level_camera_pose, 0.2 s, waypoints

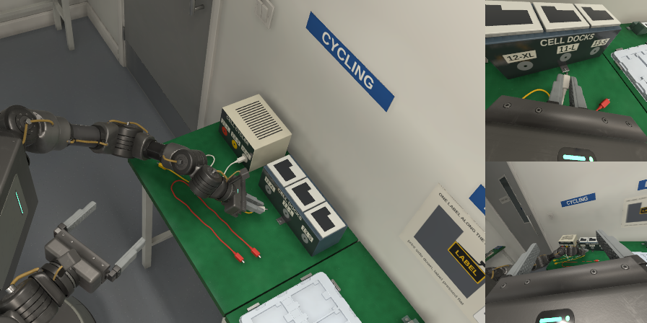R -109 933 532, 56 7 83, 83 4 -56, 110. L 254 1411 908, 83 55 1, 2 0 -100, 13. Base. Camera 1486, 11 79 60, 99 -14 0
R473733383556507583583504444110 L563853477583555501502500400013 B500500500

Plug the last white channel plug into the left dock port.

L562853482582555516519500402000
